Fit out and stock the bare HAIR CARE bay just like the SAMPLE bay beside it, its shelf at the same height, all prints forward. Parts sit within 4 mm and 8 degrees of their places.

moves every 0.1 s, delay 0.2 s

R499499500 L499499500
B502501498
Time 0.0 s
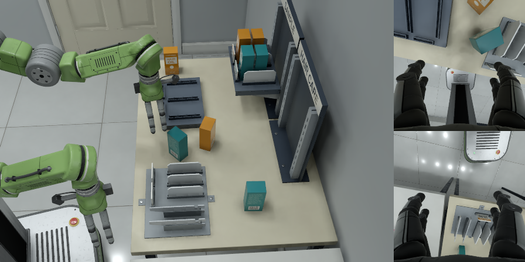C551 R432749379500600500473500596126t518426647i518574647m482574647r482426647e359712384 L461749473500600500527500404126t518574647i518426647m482426647r482574647e386702477

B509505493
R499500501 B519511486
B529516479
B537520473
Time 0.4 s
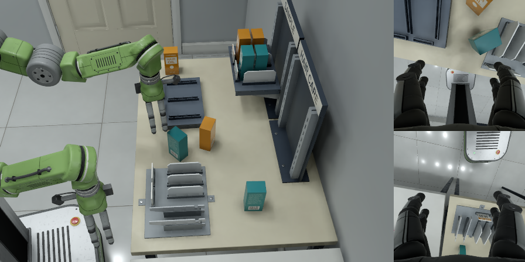C551 R432748378500600500474500597126t518426647i518574647m482574647r482426647e360712385 L463748472500600500526500403126t518574647i518426647m482426647r482574647e387702477

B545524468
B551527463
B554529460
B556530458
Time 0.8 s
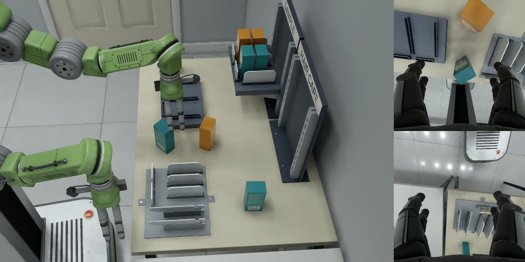C551 R443749384500600500483500599126t518426647i518574647m482574647r482426647e372712397 L483749474500600500517500401126t518574647i518426647m482426647r482574647e408702486

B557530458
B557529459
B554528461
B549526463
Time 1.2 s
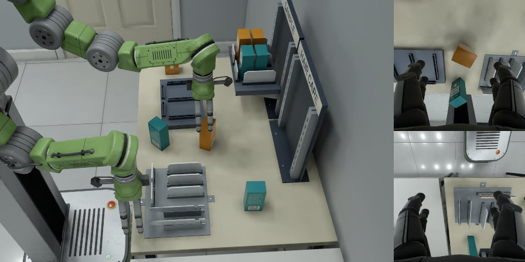C551 R457749388500600500495500600126t518426647i518574647m482574647r482426647e388712410 L507749473500600500505500400126t518574647i518426647m482426647r482574647e434702494

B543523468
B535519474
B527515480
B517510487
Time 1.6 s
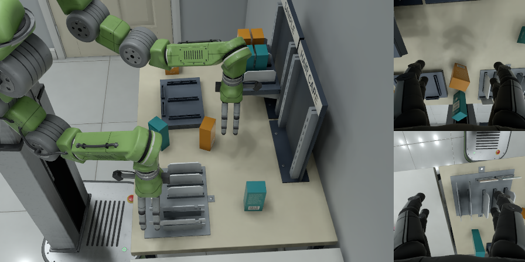C551 R469749391500600500504500600126t518426647i518574647m482574647r482426647e401712418 L526749470500600500496500400126t518574647i518426647m482426647r482574647e455702497

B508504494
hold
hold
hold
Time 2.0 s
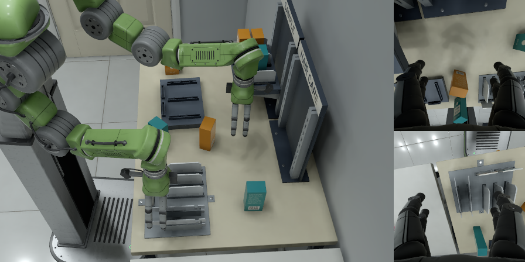C551 R471749391500600500507500600126t518426647i518574647m482574647r482426647e404712420 L530749469500600500493500400126t518574647i518426647m482426647r482574647e460702498

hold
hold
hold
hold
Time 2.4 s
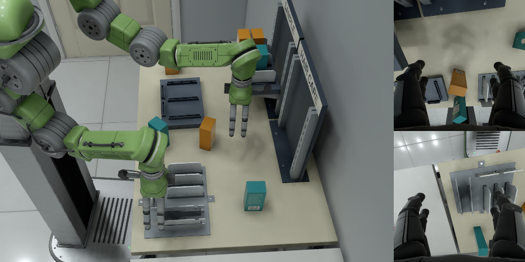C551 R471749390500600500507500600126t518426647i518574647m482574647r482426647e404712420 L530749469500600500493500400126t518574647i518426647m482426647r482574647e460702498

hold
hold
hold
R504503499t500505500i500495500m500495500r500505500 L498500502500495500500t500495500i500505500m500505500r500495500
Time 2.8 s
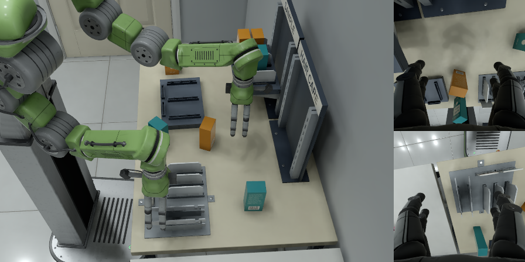C551 R471749390500600500507500600126t518426647i518574647m482574647r482426647e404712420 L530749469500600500493500400126t518574647i518426647m482426647r482574647e460702498

R511506497t500510500i500490500m500490500r500510500 L497501504500490500500t500489500i500511500m500511500r500489500
R523508495t500511500i500489500m500489500r500511500e519501492 L494503507500480500500t500488500i500512500m500512500r500488500
R533509494500500499500t500510500i500489500m500489500r500511500e527498489 L491504510500472500500t500490500i500511500m500511500r500489500
R542507499500499498500t500507500i500489500m500489500r500511500e532499488 L487505513500466500500t500493500i500511500m500511500r500489500
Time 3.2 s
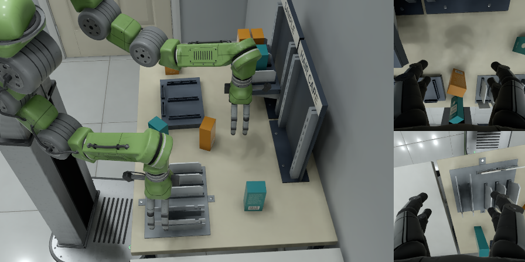C551 R475751389499600500507500600113t518435647i518564647m482564647r482436647e408713418 L529749470500600500508500400112t518564647i518436647m482436647r482564647e459703499

R546505508499499497500t500506500i500489500m500489500r500511500 L485506514500464500500t500495500i500511500m500511500r500489500
R544500521499499496500t500505500i500489500m500489500r500511500 L484506515500463500500t500495500i500511500m500511500r500489500
R537497533499499495500t500506500i500489500m500489500r500511500 L483506516500463500500t500494500i500511500m500511500r500489500
R523496542499498494500t500507500i500489500m500489500r500511500 L482507517500462500500t500493500i500511500m500511500r500489500
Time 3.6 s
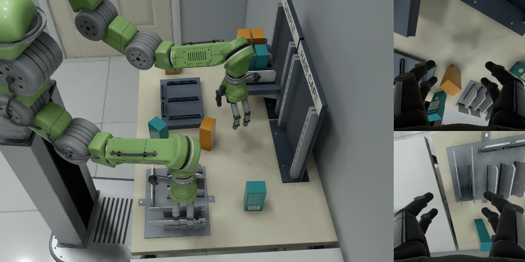C551 R493754392502600500506500600091t518444647i518551647m482551647r482449647e422713414 L524752475500600500555500416091t518556647i518449647m482449647r482551647e454709502

R509496544499498494500t500508500i500489500m500489500r500511500 L482508518500462501500t500492500i500511500m500511500r500489500
R494498534500498495500t500509500i500489500m500489500r500511500 L482508518500462501500t500491500i500512500m500512500r500488500
R485501519500498495500t500509500i500488500m500488500r500512500 L481508518500463501500t500491500i500512500m500512500r500488500
R478507499500498495500t500509500i500488500m500488500r500512500 L482509518500463500500t500491500i500512500m500512500r500488500
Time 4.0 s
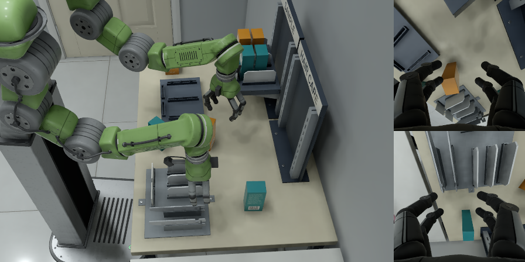C551 R499753407509600498503501600069t518453647i518539647m482539647r482461647e421716418 L517755482500600500590500456069t518546647i518462647m482462647r482538647e447715506

R474512483500498494500t500509500i500487500m500487500r500513500 L482509518501463500500t500491500i500512500m500512500r500488500
R474517469500497492500t500512499i500487499m500487499r500513499 L482510519501462501500t500488500i500506500m500506500r500494500
R476521462499496490500t500512499i500494499m500494499r500506499 L482510519500462501500t500488500i500506500m500506500r500494500
R480525463499496490500t500512500i500495500m500495500r500505500 L481511521500462500500t500487500
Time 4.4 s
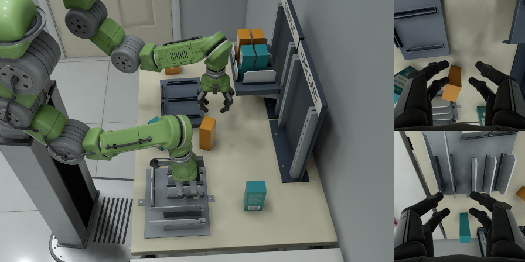C551 R490757402518598499500501600043t518465647i518524647m482524647r482476647e408720419 L510759489500600500600500508044t518534647i518475647m482475647r482525647e439720510

R484526470498496491500t500511500 L481511522500463500500t500492498i500514496m500514496r500486496
R490522482498497493500t500506498i500487496m500487496r500513496 L480512523500463500500t500498500i500501500m500501500r500499500
R494516494t500501500i500499500m500499500r500501500 L480512522500463501500t500499500
R497508499500500498500t500503500i500496499m500496499r500504499 L478512523501462501500
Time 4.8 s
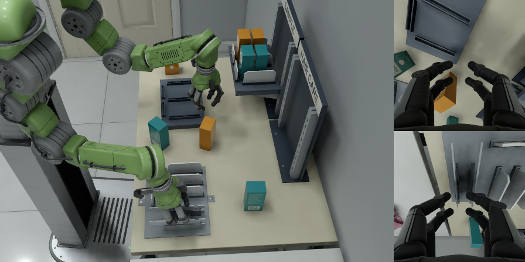C551 R484767390530595499494503600022t518479646i518518646m482518646r482482646e397723423 L502763498501600499582500557023t518523646i518484645m482484645r482516645e430725514

Rt500513496i500485494m500485494r500515494 L477512524501462501500
R499500500500500500500t500500501i500503501m500503501r500497501 L475513525500462500500i500499500m500499500r500501500
Rt500498501i500507502m500507502r500493502 L474513526500463500500
L473514527501464500500
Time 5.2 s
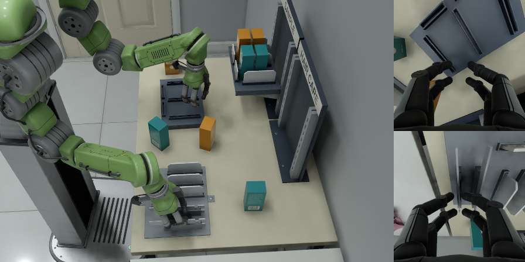C551 R484769390531595499494503600004t518487644i518507643m482508643r482492643e396724424 L493768508500600500541500591028t518522647i518478647m482478647r482522647e420729517

L474513526501468500500
R500499501 L479511521500475500500
L487507514500484500500
L494504506
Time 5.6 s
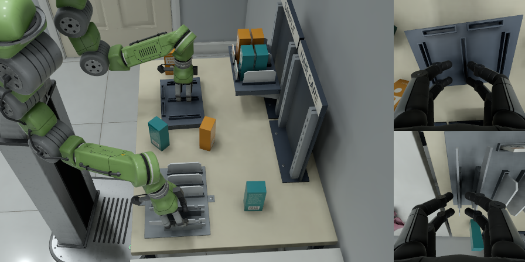C551 R484769390531595499494503600021t518481646i518519646m482519646r482482646e396724424 L484773517500600500501500600028t518522647i518478647m482478647r482522647e411731518

L498502502500498501500
L499500500
hold
R499501500t500502500i500497500m500497500r500503500
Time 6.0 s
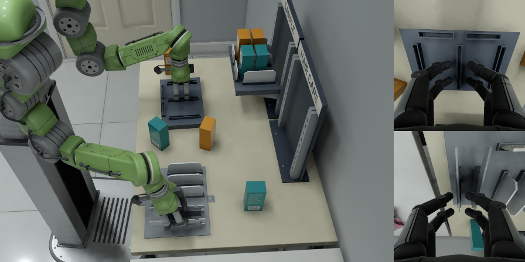C551 R484769390531595499494503600022t518481646i518519647m482519647r482481647e396724424 L481775519500600499491500600028t518522647i518478647m482478647r482522647e407731518

R499508499t500504500i500495500m500495500r500505500
R500515498499499500500t500504500
R500517498t500504500i500495500m500495500r500505500
R500515499t500504500i500495500m500495500r500505500
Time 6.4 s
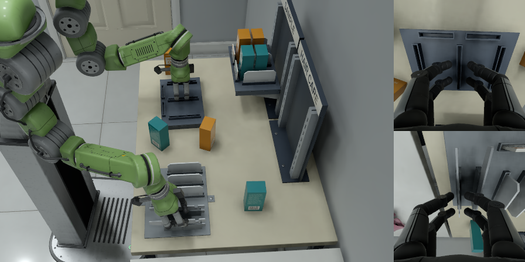C551 R484772389531595499494503600015t518484646i518515647m482515647r482485647e396724424 L481775519499600500491500600028t518522647i518478647m482478647r482522647e407731518

R499508500t500504500i500495500m500495500r500505500
R499503500t500504500i500495500m500495500r500505500
Rt500504500i500500499m500495500r500505500
Rt500504500i500501500m500495500r500505500
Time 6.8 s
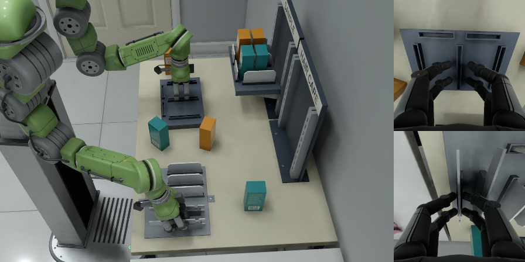C551 R484776389531595499493504600006t518489646i518511647m482510647r482490647e396725424 L481775519499600500491500600028t518522647i518478647m482478647r482522647e407731518

Rt500501500i500498499m500499499r500501499
Rt500505497i500488496m500491495r500510495
R499500500t500505497i500487495m500489494r500511494
R499499500t500505498i500489496m500490496r500509496
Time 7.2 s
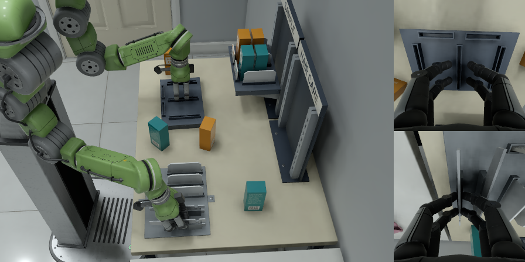C551 R484776389531595498493504600002t518492646i518510646m482508647r482492647e396725424 L481775519499600500491500600028t518522647i518478647m482478647r482522647e407731518

R499494499t500505498m500489496r500510496
R499486499t500506498i500490496m500488495r500511495
R500477499t500507497i500489495m500487494r500513494
R500472501i500488495m500486494r500515494
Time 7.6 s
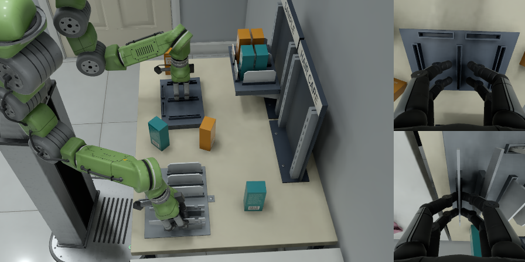C551 R484774389531595498493504600000t518493646i518508646m482507646r482493646e396725424 L481775519499600500491500600028t518522647i518478647m482478647r482522647e407731518

R504470506t500508496i500487494m500485493r500516493
R509471513t500509496i500486494m500483492r500517492
R518476526501500500500t500510495i500485493m500482491r500518491
R525480537t500511494i500484492m500481490r500519490
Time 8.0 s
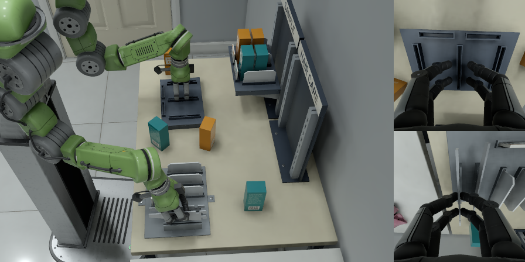C551 R485764391531595498493504600000t518493646i518507646m482507646r482493646e397723423 L481775519499600500491500600028t518522647i518478647m482478647r482522647e407731518

R529485544t500512494i500483491m500480489r500520489
R531489545t500513494i500482491m500478489r500521489
R531492547t500513493i500480490m500477487r500523487
R529494547
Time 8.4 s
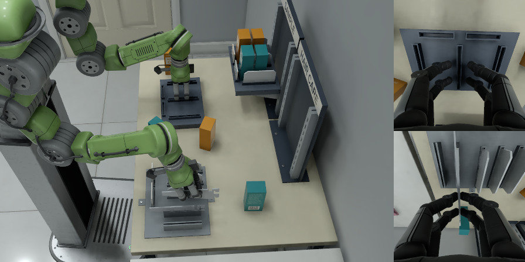C551 R497756408531595498494504600000t518493645i518507646m482507646r482493646e406723419 L481775519499600500491500600028t518522647i518478647m482478647r482522647e407731518

R528494548501499499500t500515492i500478488m500475486r500525486
R528495548t500516492i500477488m500474485r500526485
R528496548502499500500t500516491i500476487m500473484r500527484
R528497548t500517491i500475486m500472483r500528483
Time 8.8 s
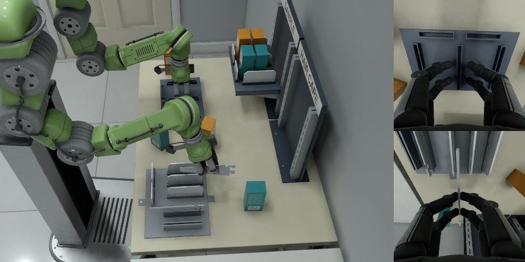C551 R508755425531595499493504600000t518494645i518507646m482507646r482493646e415722420 L481775519499600500491500600028t518522647i518478647m482478647r482522647e407731518

R528498548t500518490i500474485m500471482r500529482
R528498548t500519489i500473484m500470481r500530481
R528498548i500472483m500469480r500531480
R528498548502500499500t500520488i500471482m500468479r500532479
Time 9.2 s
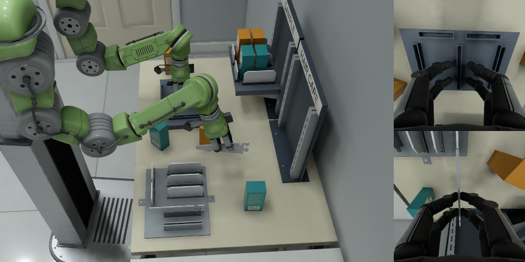C551 R521754447530595500493502600000t518494645i518507646m482506646r482494646e432719427 L482775519499600500491500600028t518522647i518478647m482478647r482522647e407731518

R528499547t500521488i500470481m500467478r500533478
R528500547t500522487i500469480m500466477r500534477
R529500547i500468479m500465476r500535476
R529500546501499499500t500523486i500467478m500464475r500536475
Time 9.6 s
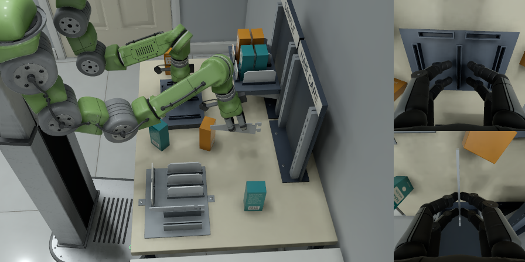C551 R533754467530595501493501600000t518494645i518507646m482506646r482494646e445713437 L481775520499600500491500600028t518522647i518478647m482478647r482522647e407731518

R528500543t500524485i500466477m500463473r500537473
R525500538
R518500528t500525484i500464475m500461471r500538471
R511500517
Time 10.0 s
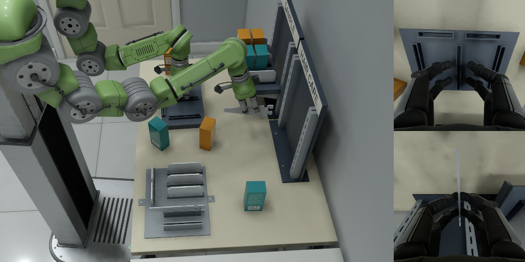C551 R544754486530595501493501600000t518494645i518506645m482506646r482494646e457703448 L482775520499600500491500600028t518522647i518478647m482478647r482522647e407731518

R507500506t500526483i500463473m500460469r500540469
R505499500t500527482i500462472m500459468r500541468
R505499498t500528481i500461471m500458467r500541467
R503500498501500500500i500460470m500458466r500542466
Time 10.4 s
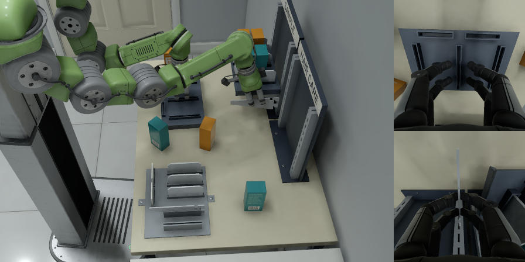C551 R548755491531595502492501600000t518494645i518506645m482506646r482494646e461699452 L481775520499600499491500600028t518522647i518478647m482478647r482522647e407731518

R502498499i500460469m500457465r500542465
hold
hold
hold
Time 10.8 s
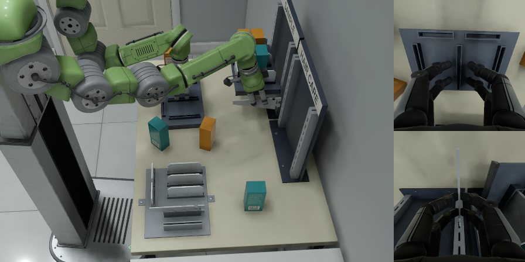C551 R549755491531595502492500600000t518494645i518506645m482506646r482494646e462698452 L481775520499600499491500600028t518522647i518478647m482478647r482522647e407731518

hold
R499499499
hold
R501499499501500501500
R503499498502501502500
R505498497
R505498498
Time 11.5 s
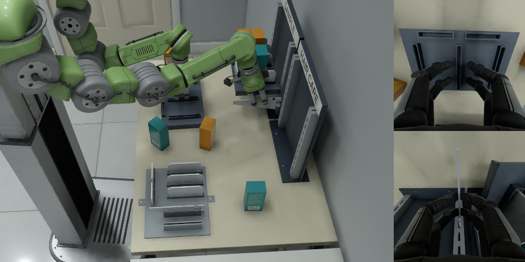C551 R550755491530595503492499600000t518494645i518506645m482506646r482494646e464696452 L481775520499600499491500600028t518522647i518478647m482478647r482522647e407731518

R505498499
R505499500
R504499500
R505498500
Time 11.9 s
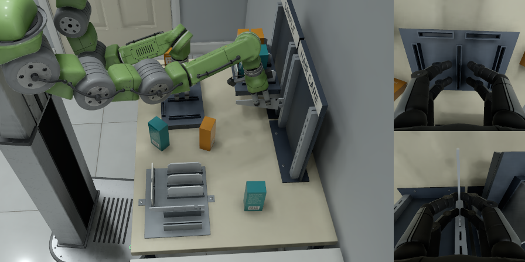C551 R553755491529596504493498600000t518494645i518506645m482506646r482494646e466694452 L482775520499600499491500600028t518522647i518478647m482478647r482522647e407731518

R505498499
R505498499
R504498499
R502499499
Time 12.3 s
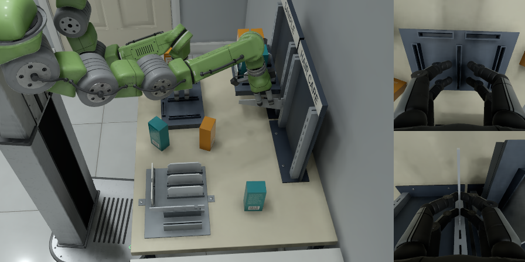C551 R555755491529596503493498600000t518494645i518506645m482506646r482494646e469691453 L481775520499600499491500600028t518522647i518478647m482478647r482522647e407731518

R501499499
R501501499
R500503499
R500504499
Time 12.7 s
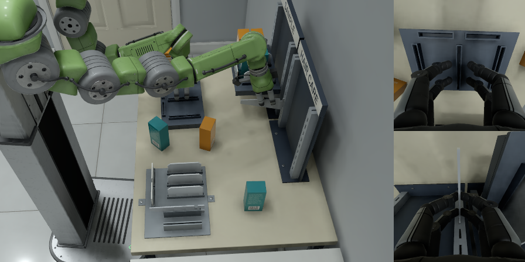C551 R556755491529596504493498600000t519494645i518506645m482506646r482494646e469689453 L481775520500600499491500600028t518522647i518478647m482478647r482522647e407731518

R500505499
R500504499
R499502499
hold
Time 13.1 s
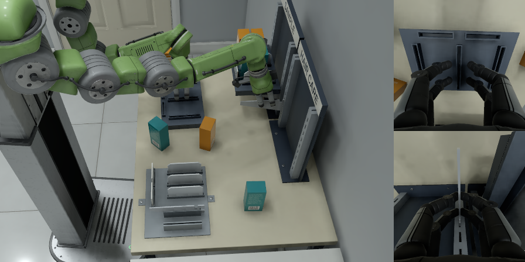C551 R556757491529596503493498600000t519494645i518506645m482506646r482494646e469689453 L481775520499600499491500600028t518522647i518478647m482478647r482522647e407731518

hold
R500500499
hold
hold
Rt500518490i500473484m500471481r500529482
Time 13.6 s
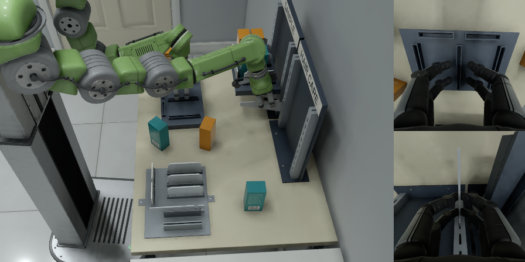C551 R556758491529596504493498600000t518494645i518506645m482506646r482494646e469690453 L481775520500600499491500600028t518522647i518478647m482478647r482522647e407731518

Rt500503499i500495498m500494498r500506498
R500499498t500499500i500501500m500501500r500499500
Rt500499500i500501500m500501500r500499500
Rt500498499i500501499m500501499r500499499
Rt500498499i500501499m500501499r500498499
Rt500492500i500507500m500508500r500491500
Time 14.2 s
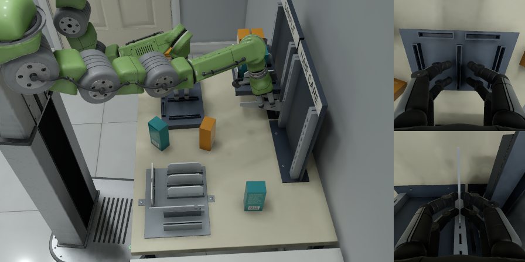C551 R556758491529596504493498600001t519492646i518509646m482509647r482492646e469690453 L482775520499600499491500600028t518522647i518478647m482478647r482522647e407731518

R498498499t500490501i500510501m500512500r500489501
R498492499t500492501m500509500r500491501
R497485499
R495478495r500499500
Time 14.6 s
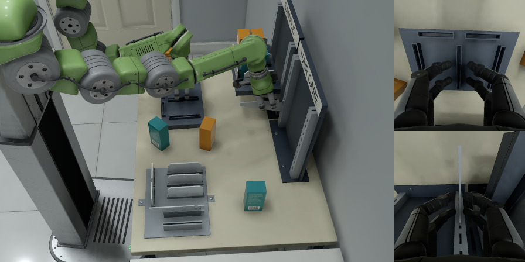C551 R556757491529596504493498600016t519483646i518516646m482517646r482483646e469690453 L482775520499600499491500600028t518522647i518478647m482478647r482522647e407731518

R489476488t500500501m500500501
R480477476500500501500
R470482465
R463487458499500501500
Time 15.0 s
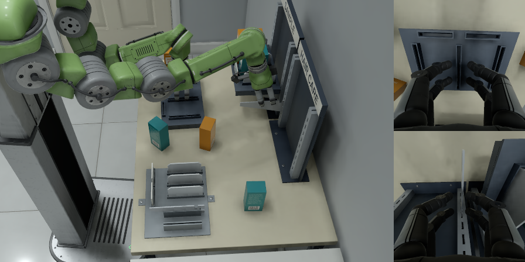C551 R554749488529596504493498600022t519481646i518519647m482519647r482481647e467692451 L482775520499600499491501600028t518522647i518478647m482478647r482522647e407731518

R461489455 L499499499
R460492455498501502500
R460495455
R460497455
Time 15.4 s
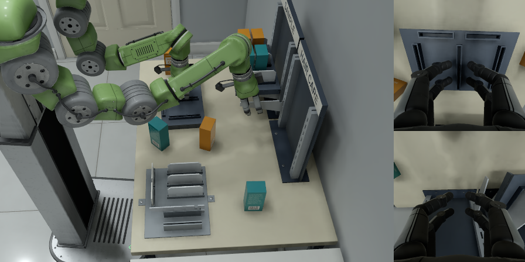C551 R538743469529596503493499600022t519481647i518519647m482519647r482481647e452707439 L481775520499600499491501600028t518522647i518478647m482478647r482522647e407731518

R461499455499500502500
R461500455498500502500
R460503455498500502500
R461506455498500502500
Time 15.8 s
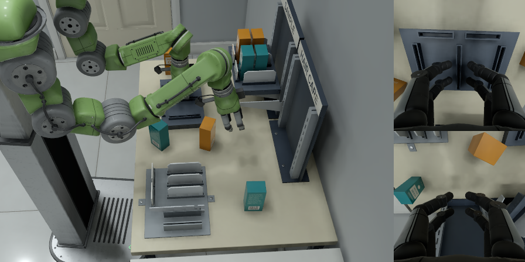C551 R522742451527596502494500600022t519481647i518519647m482519647r482481647e438714430 L482775520499600499491501600028t518522647i518478647m482478647r482522647e407731518

R461509455
R463512455498501502500
R463516455
R465520455498500502500e460504491
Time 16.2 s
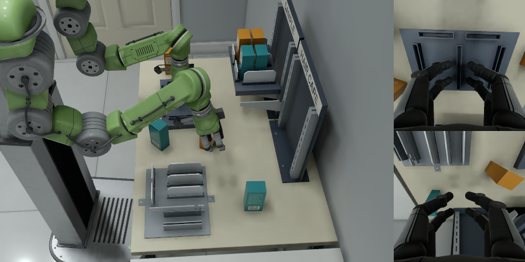C551 R507745433526597501494501600022t519481647i518519647m482519647r482481647e422718422 L481775519499600499491501600028t518522647i518478647m482478647r482522647e407731518

R466525456
R469528458499500502500
R470532461
R474533464498501501500
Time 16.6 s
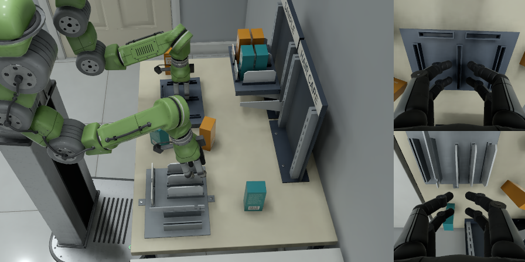C551 R493754415524597500494502600022t519481647i518519647m482519647r482481647e406720420 L481775519499600499491500600028t518522647i518478647m482478647r482522647e407730518

R477532469498501501500
R484525477
R489516485
R495507493
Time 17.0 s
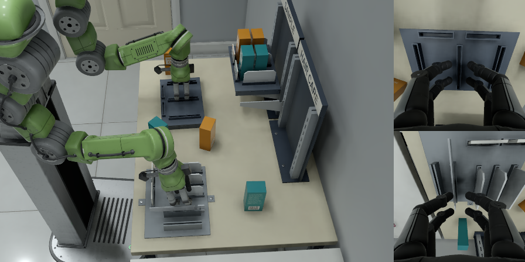C551 R485767402523597499494503600022t519481647i518519647m482519647r482481647e397722422 L481775519499600500491500600028t518522647i518478647m482478647r482522647e407730518

hold
hold
hold
hold
hold
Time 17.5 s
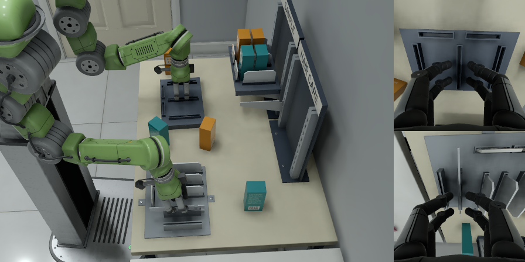C551 R483769400523597498494503600022t519481647i518519647m482519647r482481647e396723422 L481775519499600500491500600028t518522647i518478647m482478647r482522647e407730518

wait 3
R498507501t500506500i500495500m500494500r500505500
R498515501
R499518500t500506500i500495500m500494500r500505500
R499515500t500506500i500495500m500494500r500505500
R499509500t500506500i500495500m500494500r500505500
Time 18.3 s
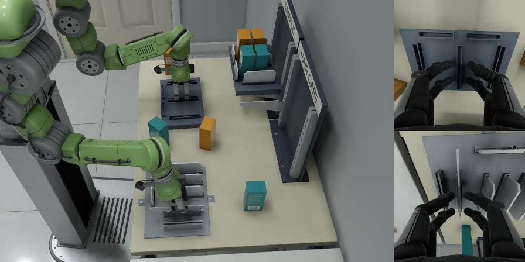C551 R483773401523597498494503600013t519487647i518515647m482515647r482485647e396724422 L481775519499600500491500600028t518522647i518478647m482478647r482522647e407730518

Rt500506500i500495500m500494500r500505500
Rt500505500i500495500m500494500r500505500
Rt500501499i500495500m500497499r500505500
Ri500495500m500499499r500505500
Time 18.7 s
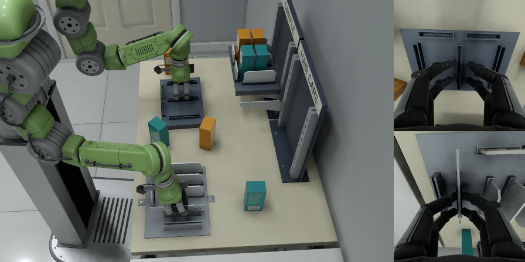C551 R483776400523597498494503600002t519492647i518510647m482509647r482490647e395724422 L481775519499600500491500600028t518522647i518478647m482478647r482522647e407730518

Rt500510495i500490495m500487494r500510495
Rt500523489i500474484m500470483r500527484
R499498500t500532479i500460469m500457467r500540469
R499492500t500533477i500457465m500455463r500541466
